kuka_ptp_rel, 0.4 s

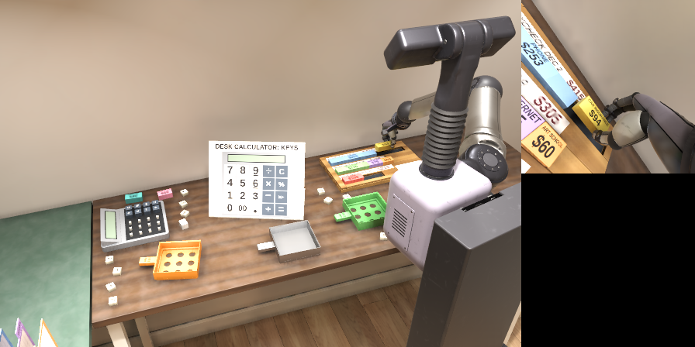R joints 117 48 24 79 -101 -25 53, 593 -373 62, -2 -12 -99, 98 -18 0, 22, tips 12 22 105, 20 57 105, 5 56 105, -8 36 47. Torso joints 825. Base. Camera -506 656 995, 73 -34 -59, -45 -89 -5

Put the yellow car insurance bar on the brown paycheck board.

PTP_REL {A1 -2.16, A2 0.08, A3 1.06, A4 -1.93, A5 3.77, A6 2.11, A7 -4.74}
GRIP(7.1)
